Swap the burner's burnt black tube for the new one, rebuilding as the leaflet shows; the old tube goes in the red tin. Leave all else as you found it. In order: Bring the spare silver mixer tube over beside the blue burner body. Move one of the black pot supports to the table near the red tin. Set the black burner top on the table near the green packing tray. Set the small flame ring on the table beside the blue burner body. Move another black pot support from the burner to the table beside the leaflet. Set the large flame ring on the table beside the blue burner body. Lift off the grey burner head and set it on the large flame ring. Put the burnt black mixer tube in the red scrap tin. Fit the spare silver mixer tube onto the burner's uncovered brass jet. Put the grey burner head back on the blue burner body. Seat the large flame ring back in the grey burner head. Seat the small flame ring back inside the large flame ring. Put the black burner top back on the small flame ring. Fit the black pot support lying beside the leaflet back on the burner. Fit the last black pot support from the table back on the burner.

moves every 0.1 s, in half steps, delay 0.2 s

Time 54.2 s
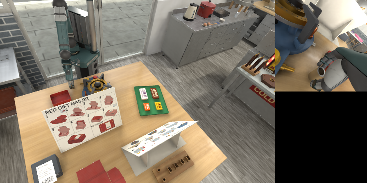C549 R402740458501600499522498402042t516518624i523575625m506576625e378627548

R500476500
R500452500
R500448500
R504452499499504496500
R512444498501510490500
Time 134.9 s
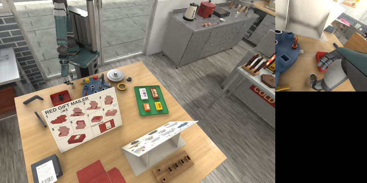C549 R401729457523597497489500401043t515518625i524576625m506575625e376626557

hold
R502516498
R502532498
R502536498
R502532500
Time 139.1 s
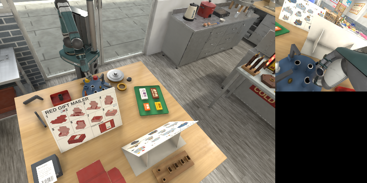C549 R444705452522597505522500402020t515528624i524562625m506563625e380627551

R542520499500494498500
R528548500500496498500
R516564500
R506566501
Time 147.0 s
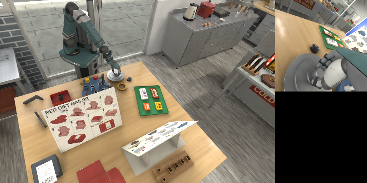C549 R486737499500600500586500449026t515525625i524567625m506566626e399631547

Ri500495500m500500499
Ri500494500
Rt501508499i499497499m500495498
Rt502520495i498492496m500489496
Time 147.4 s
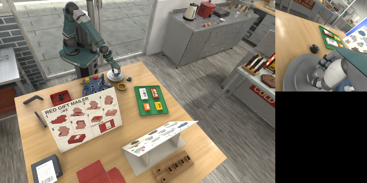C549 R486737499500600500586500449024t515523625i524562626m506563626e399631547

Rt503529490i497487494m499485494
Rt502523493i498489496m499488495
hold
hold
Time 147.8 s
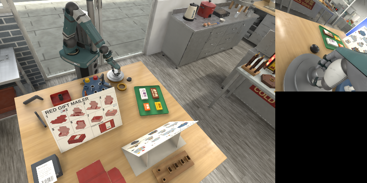C549 R486737499500600500586500449020t515526624i524561625m506561625e399631547

hold
R500494500
R500490500
R500484500t502523493i497488496m500487495
R500478500t502526491i497487495m499486494
R500476500t503529489i497485494m499484492
R500472500t503531489
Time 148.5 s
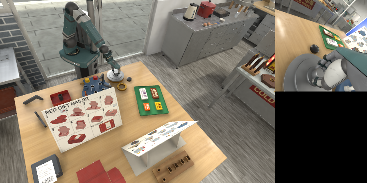C549 R486737499500600500586500449020t515526624i524561625m506561625e399631547

Rm500484492
hold
R498494500
hold
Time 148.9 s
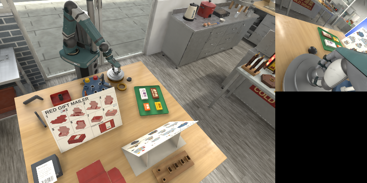C549 R486733499500600500586500449019t515526624i524560625m506561625e397630548

R498490500
R496468497
R491442493498498500500
R482418488498500500500
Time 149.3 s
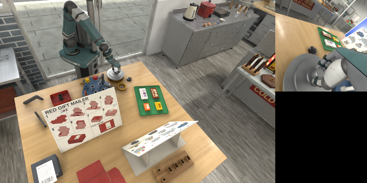C549 R486732499500600500586500449019t515526624i524560625m507561625e396630548

R474404483498504500500
R469400478500506500500
R467402476500508500500
R469418478500508500500
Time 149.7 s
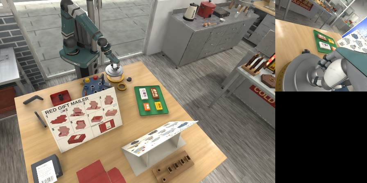C549 R483717497500600498586499448019t515526624i524560625m507561625e388628553

R473438481500506502500
R471462478500508502500
R462482471500510500500
R440490459500516500500
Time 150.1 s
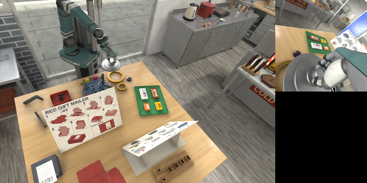C549 R476701492499600498583500444019t515526624i524560625m507561625e381627557

R423492447500522500500
R414494441500524500500
R411496437500524500500
R413494439498524500500
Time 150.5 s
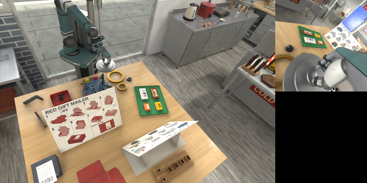C549 R465699484499600499575500434019t515526624i524560625m507561625e377626559

R420494442500522500500
R436494454500518502500t502531488i497486495m498483491
R451496466500512502500
R460496475498510500500
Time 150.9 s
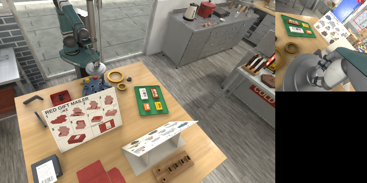C549 R447699472499600499562499422019t515526624i524560625m507561625e375626561

R465494476498510500500
R464494474500510500500
R465498476500510500500
R467512480500508500500
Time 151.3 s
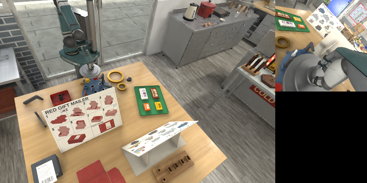C549 R439699466499600498555499417019t515527624i524561626m504560625e375626562

R472530483500506500500
R482542488500504500500t501529489
R491546495
R496544499
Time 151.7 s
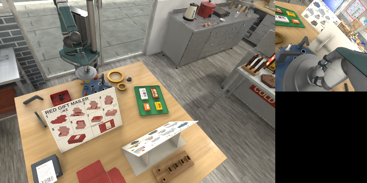C549 R433703461499600499550500413019t515527624i524561626m504560625e375626560

R498538500
R498520500500500500500
hold
hold
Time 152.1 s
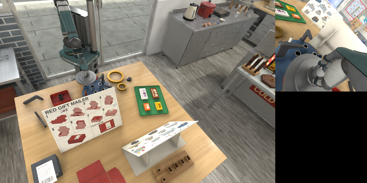C549 R432713461499600499549500413019t515527624i524561626m504560625e377626557

hold
R518508496500498498500
R537520487498496496500t500529488
R548520480498494496500
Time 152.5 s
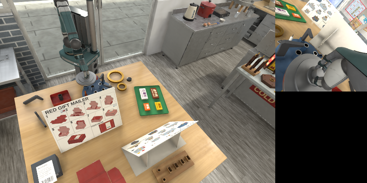C549 R432714461499600499549500413019t515527624i524561626m504560625e377626556

R548510478498494498500
R544500478500494498500
R539496477
R535494477500496500500
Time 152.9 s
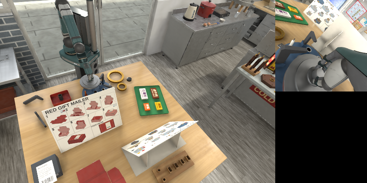C549 R441719457500600497552498415019t514527624i524561626m504560625e382627549

R531492478
R530492480498498498500
R530492482498498498500
R530492486500496500500
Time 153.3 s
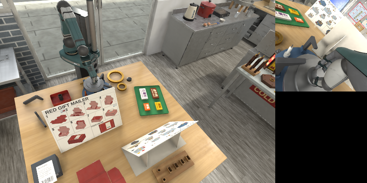C549 R449719451500600498554498416019t513527624i524561626m504560625e387629542

R529492488500496500500
R515494494
R504494499
hold
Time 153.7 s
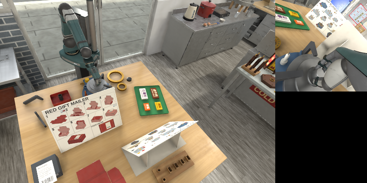C549 R455719448501600498556498417019t513527624i524561626m504560625e391631538

hold
R498498500498500498500
R498504500498502496500
R498506502
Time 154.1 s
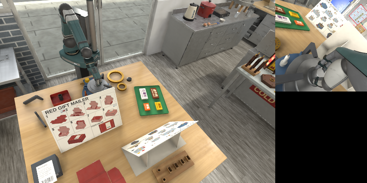C549 R456719447501600498557497418019t513527624i524561626m504560625e391631537

R498506502
R498504500
R498504500
R498504500
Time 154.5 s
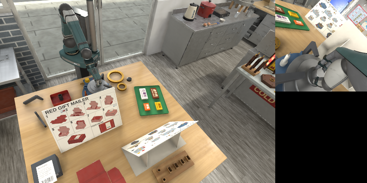C549 R456721447502600496556496417019t513527624i524560626m504560625e391631537

R500504502
hold
hold
hold
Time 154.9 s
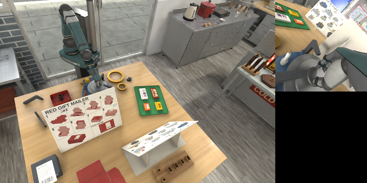C549 R456723447502600496556496417019t513527624i524560625m504560625e392632536

R498502500t501515496i499493498m501491496
Rt501500500i500499500m500499500
Rt500498500i500502500m500502500
Rt500496500i500504500m499504500
Rt500491500i500513500m500512500
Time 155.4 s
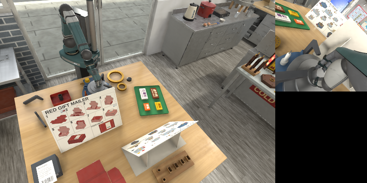C549 R456723447502600496556495417021t514525624i524561626m504561625e392632536

Rt501491500i500515499m501514499
Rt501496501i500510500m502510500
Rt501501501i500503500m502503500
Ri500499500
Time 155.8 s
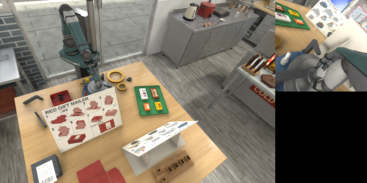C549 R456724447502600496556496417042t514517624i524574625m505574625e392632536

Rt501502500
hold
hold
R500472500
R502444504
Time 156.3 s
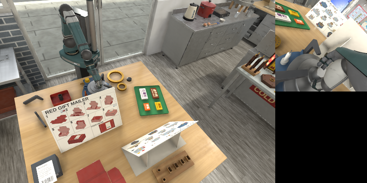C549 R456724447502600496556496417040t515519625i524575625m506575625e392632536

R508434517500496500500
R516438532500492502500
R523460541500490502500
R526484547502490500500t500494500i500506500m500506500
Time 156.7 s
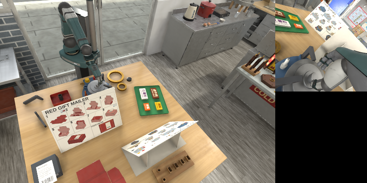C549 R457712450502600496557496418040t515519624i524575625m506574625e389630540

R528496549502490500500t500486500i500513500m500513500
R529498551502490502500t500487500
R532500558502488502500m500508500
R536500562502486502500
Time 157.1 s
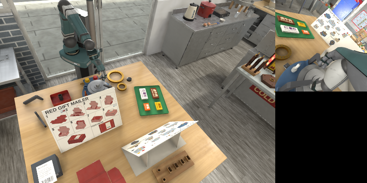C549 R462709460502600497564496423057t515511625i524583626m506583625e387629545

R536500562502486502500
R534500562502486502500
R537500566502484502500
R539502568502484502500
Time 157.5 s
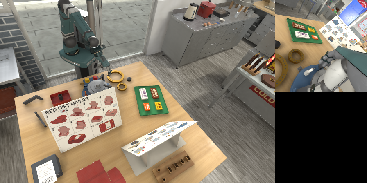C549 R469709473501600499571498430067t515506624i524587625m506588625e386628549

R533514556502488500500
R526530545502490500500
R524556543502490500500
R526578549502488500500
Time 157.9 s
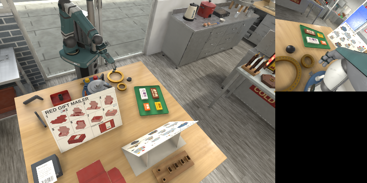C549 R476711485500600500578500438067t515506624i524587625m506588625e386627552

R529588553502488502500
R529586551502488502500
R524574543500490500500
R516556532500492500500
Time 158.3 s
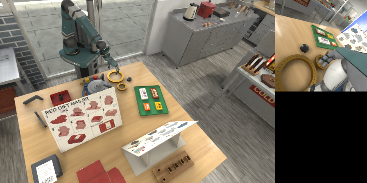C549 R481728495499600501583502445067t515506624i524587625m506588625e392629550

R508530519
hold
hold
R502498502
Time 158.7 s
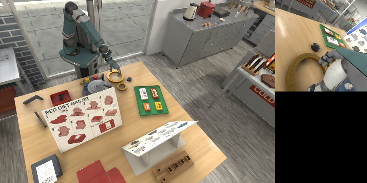C549 R484738500498600501586502449067t515506624i524587625m506588625e398631547

R502502502
R502518500
R502534500
R502540500
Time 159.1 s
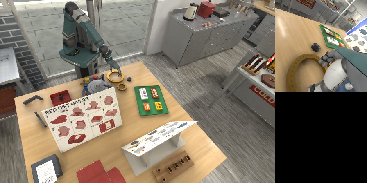C549 R484738501499600501586502449067t515506624i524587625m506588625e399631547

R500534500t500494500i500506500m500506500
R500520500t500483499i500514500m500518500
Rt500483499i499514500m500518500
R498502502t501484498
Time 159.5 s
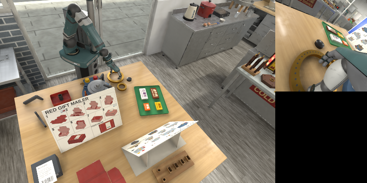C549 R485746500499600501586502449072t515503625i524591626m506591625e403633544

R498502502500500500500t501483496i500506499m500512499
Rt501480494i500505498m500512498
Rt501478493i501506498m500514498
Rt502475491i501507497m500516497
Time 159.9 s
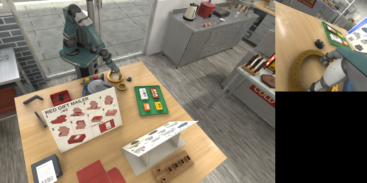C549 R485746500499600501586501449084t514501626i523601626m506597627e403633544

Rt502473491i501509497m500518497
R498502502t502470489m500519496
Rt503468488i501510496m500521495
Rt502466487i501511496m499522495
Rt504465486i501512496m499524495
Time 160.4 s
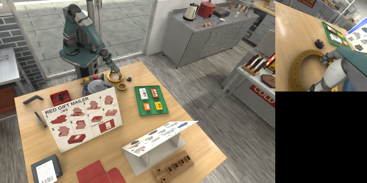C549 R485746500499600501586501449084t515501626i524601626m507598627e403633544

Rt503463485i501513495m499525494
Rt503462483m499527493
Rt503460482i501514495m499528492
Rt503458480i501514494m499529491
